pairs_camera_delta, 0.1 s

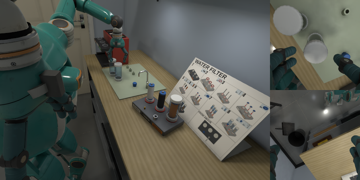R -142 87 255, -4 83 56, 4 -56 83, 126, tips 0 -75 146, 12 74 147, -12 74 147. L -114 -201 1025, -4 83 56, 99 11 -9, 68, tips 0 43 145, 12 -42 146, -12 -42 147. Base. Camera 571, 5 -83 -56

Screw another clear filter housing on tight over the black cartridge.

R: position x=+0 y=+0 z=+0 | L: position x=+1 y=+15 z=+5 rotation rx=+0.0 ry=+0.1 rz=+0.1 grip=+1 thumb thumb_x=+0 thumb_y=+0 thumb_z=+0 index index_x=+0 index_y=+0 index_z=+0 middle middle_x=+0 middle_y=+0 middle_z=+0
